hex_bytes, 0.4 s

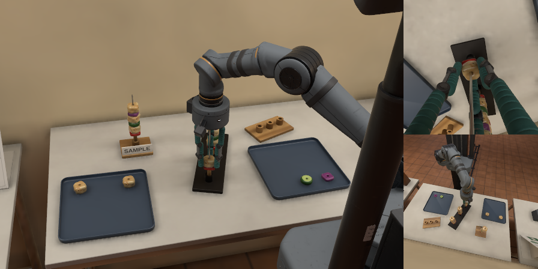R 40 849 1057, 1 100 0, -92 1 -40, 37. Base. Camera 939, 1 58 81, 100 -2 0

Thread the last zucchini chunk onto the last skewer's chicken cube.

800800800800800800A1D800800800
